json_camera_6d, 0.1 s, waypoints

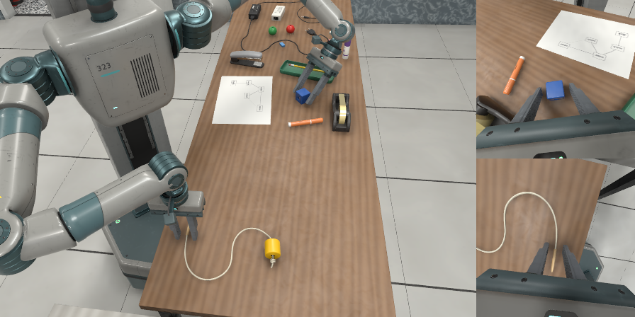R -141 205 1009, 6 69 73, -99 -4 11, 36. L 241 -234 1382, -46 78 42, -48 -62 62, 70. Base. Camera 878, -6 -69 -73
{"right": {"position": [-0.141, 0.205, 1.009], "rotation": [-0.106, 0.727, -0.679, -0.993, -0.038, 0.114], "gripper": 0.036}, "left": {"position": [0.241, -0.234, 1.382], "rotation": [-0.750, -0.084, -0.656, -0.478, -0.617, 0.625], "gripper": 0.070}, "base": [0.000, 0.000, 0.000]}

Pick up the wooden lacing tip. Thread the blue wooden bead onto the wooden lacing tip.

{"right": {"position": [-0.141, 0.206, 1.009], "rotation": [-0.098, 0.725, -0.681, -0.993, -0.030, 0.111], "gripper": 0.000}, "left": {"position": [0.241, -0.234, 1.383], "rotation": [-0.748, -0.072, -0.659, -0.489, -0.613, 0.621], "gripper": 0.022}, "base": [0.000, 0.000, 0.000]}
